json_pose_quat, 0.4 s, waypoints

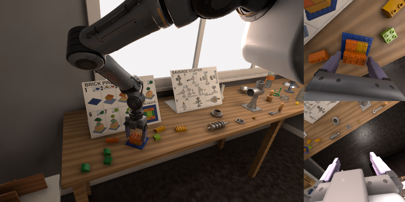R 428 -346 545, 0 0 -100, 0 -100 0, 94. L 358 381 45, 0 0 -100, -43 -90 0, 79. Base. Camera -302 386 595, 88 -10 -46, -9 -99 5
{"right": {"position": [0.428, -0.346, 0.545], "rotation": [0.000, -1.000, 0.000, 0.000], "gripper": 0.094}, "left": {"position": [0.358, 0.381, 0.045], "rotation": [0.001, 0.975, -0.221, -0.001], "gripper": 0.079}, "base": [0.000, 0.000, 0.000]}

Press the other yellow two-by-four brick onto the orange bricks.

{"right": {"position": [0.428, -0.346, 0.544]}, "left": {"position": [0.365, 0.362, 0.067], "rotation": [0.001, 0.979, -0.204, -0.001]}}
